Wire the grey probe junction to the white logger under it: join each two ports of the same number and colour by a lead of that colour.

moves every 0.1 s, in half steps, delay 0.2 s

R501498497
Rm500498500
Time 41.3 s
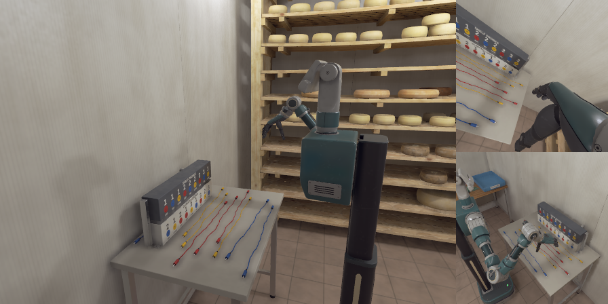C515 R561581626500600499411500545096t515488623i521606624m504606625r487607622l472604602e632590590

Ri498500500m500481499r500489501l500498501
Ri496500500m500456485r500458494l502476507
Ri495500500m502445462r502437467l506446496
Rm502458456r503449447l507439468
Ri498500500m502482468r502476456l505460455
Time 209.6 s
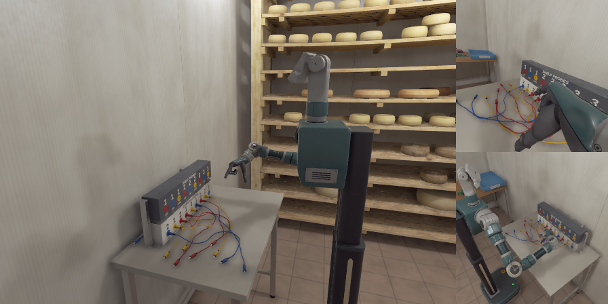C515 R507628589489580441407471478072t515488623i515605623m506543574r490540566l479539560e607608595

R568506552496526474500e539494486
R564504547497524475500e535494487
R562502544496524478500e531494488
R557502538497522480500e529492489
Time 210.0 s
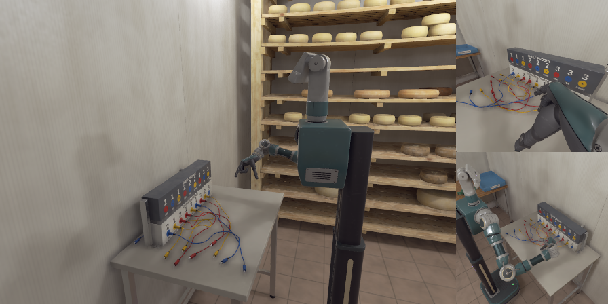C515 R522631602492579439401489499072t515488623i515605623m506543574r490540566l479539560e617607591

R552500531497520482500e526492491
R544498527498516484500e521492495
R538498522499514488500e516492495
R530498518500510490500e512494496
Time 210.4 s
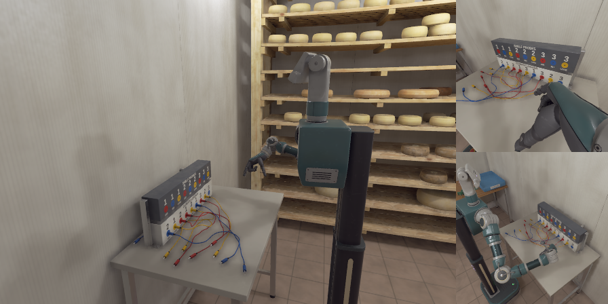C515 R534631610493578438401503515072t515488623i515605623m506543574r490540566l479539560e623606588

R523498511500508493500
R514498505499504496500
hold
hold
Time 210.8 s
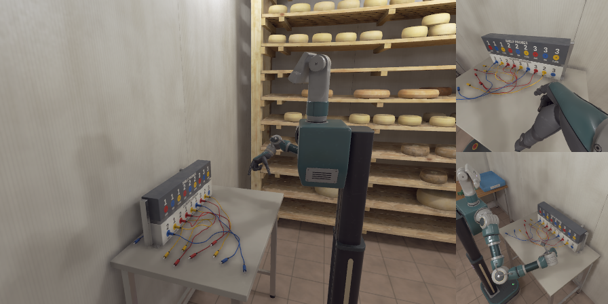C515 R540631614494578438403510522072t515488623i515605623m506543574r490540566l479539560e626605587

hold
hold
R499500498
hold
R498500497500502500500
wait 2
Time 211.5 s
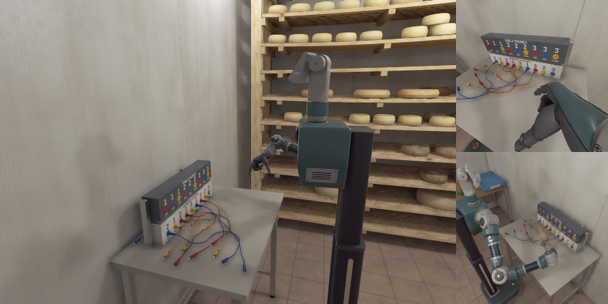C515 R540631614494578438403510522072t515488623i515605623m506543574r490540566l479539560e627605587

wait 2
B500498501
B500494504
B500488507
B501481510
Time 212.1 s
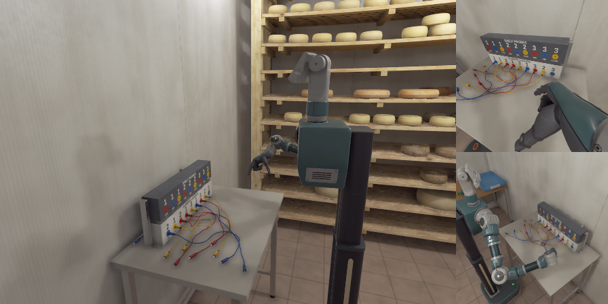C515 R540631614494578438403510523072t515488623i515605623m506543574r490540566l479539560e627605587

B501475514
B501470517
B501466520
B502461522
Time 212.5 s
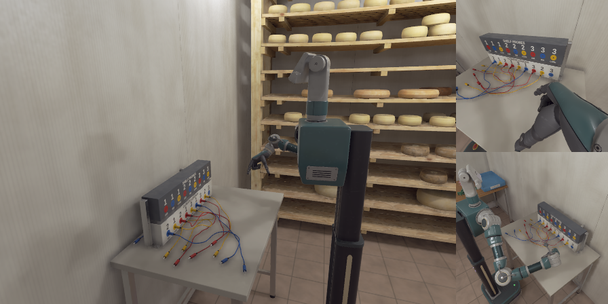C515 R538631619495578438403510520072t515488623i515605623m506543574r490540566l479539560e625605595

B502458524
B502455526
B502453527
B502451528
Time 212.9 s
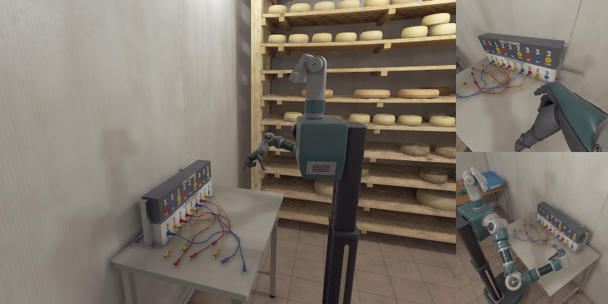C515 R533631631499578438402510514072t515488623i515605623m506543574r490540566l479539560e621605612

B502451528
B502451528
B502452527
B502454526
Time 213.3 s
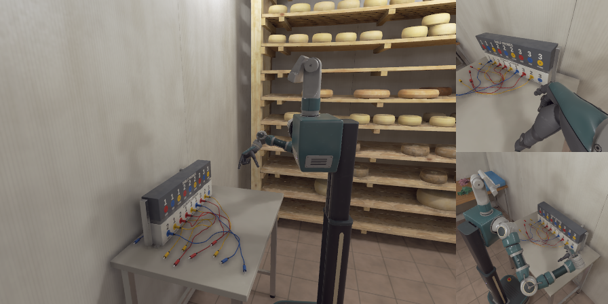C515 R525631646504578438401510506072t515488623i515605623m506543574r490540566l479539560e615605634

B502457525
B502460523
B501464521
B501468518
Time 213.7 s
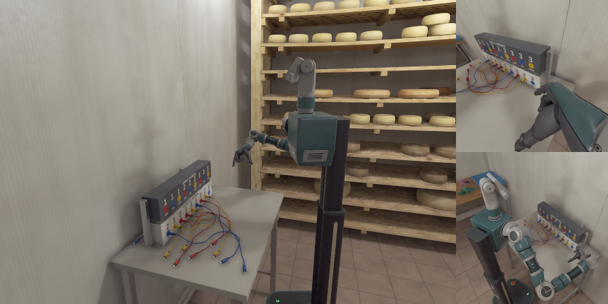C515 R516631660509578438401510498072t515488623i515605623m506543574r490540566l479539560e607605655

B501474515
B501479512
B500485509
B500491505
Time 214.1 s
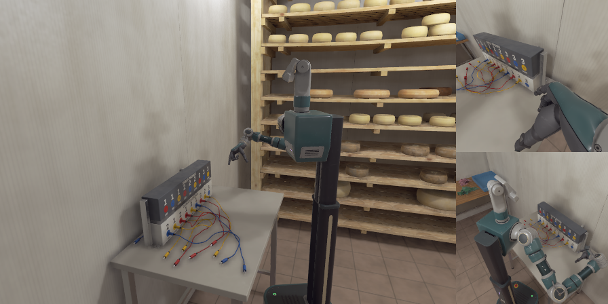C515 R510631669513578439401510493072t515488623i515605623m506543574r490540566l479539560e601605669

hold
hold
hold
hold
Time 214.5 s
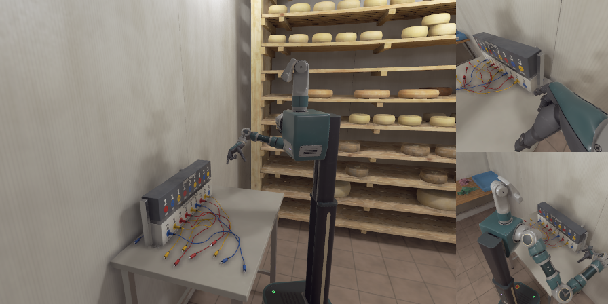C515 R507631672514578439401510491072t515488623i515605623m506543574r490540566l479539560e598605674

hold
hold
R501506497e498508501
R501522496e498522501
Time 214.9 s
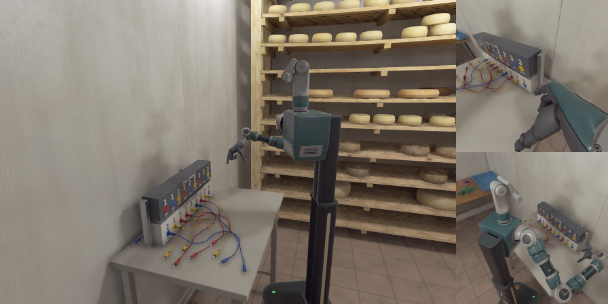C515 R508631672514578439401510491072t515488623i515605623m506543574r490540566l479539560e598605673

R501534497e498536501
R501536497e498538501
R499524498e499528503
hold
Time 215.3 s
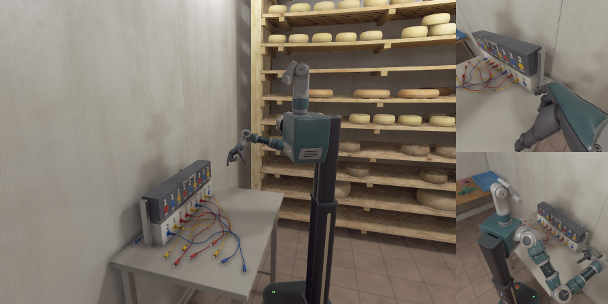C515 R508635671514578439401510491072t515488623i515605623m506543574r490540566l479539560e598609673

R501500497
hold
hold
hold
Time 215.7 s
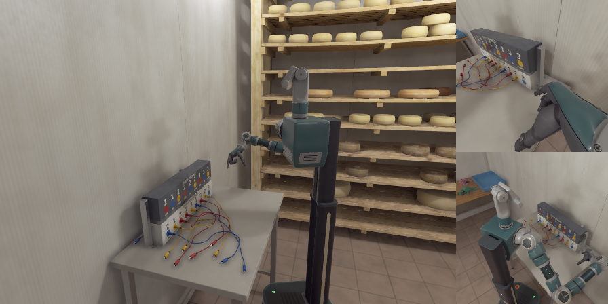C515 R507638672514578439401510491072t515488623i515605623m506543574r490540566l479539560e598612674

hold
E514504
E538510
E563517
E573520
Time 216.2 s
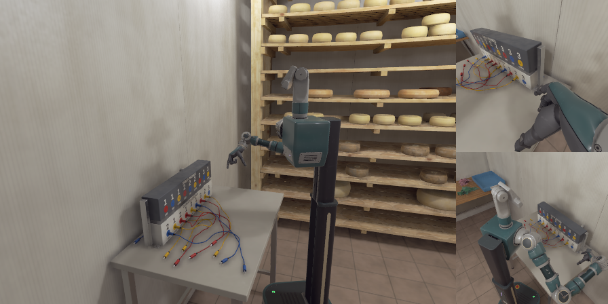C515 R508638672514578439401510491072t515488623i515605623m506543574r490540566l479539560e599612674

E560516
hold
hold
hold
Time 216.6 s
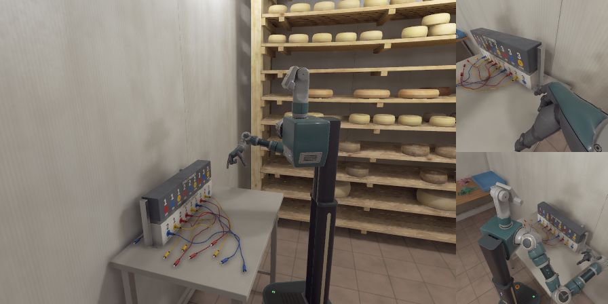C515 R508638671514578439401510491072t515488623i515605623m506543574r490540566l479539560e599612674

hold
hold
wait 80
Re486522486
R500498500e474542474
